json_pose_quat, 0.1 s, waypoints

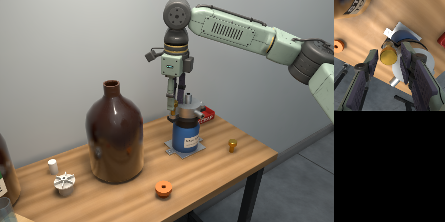R 730 224 190, 0 0 -100, 77 -64 0, 37. Base. Camera 50 493 584, 81 -30 -51, -33 -94 3
{"arm": {"position": [0.730, 0.224, 0.190], "rotation": [0.001, 0.905, 0.426, 0.000], "gripper": 0.037}, "base": [0.000, 0.000, 0.000]}

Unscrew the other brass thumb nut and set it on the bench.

{"arm": {"position": [0.731, 0.224, 0.190], "rotation": [0.001, 0.989, 0.145, 0.000]}}
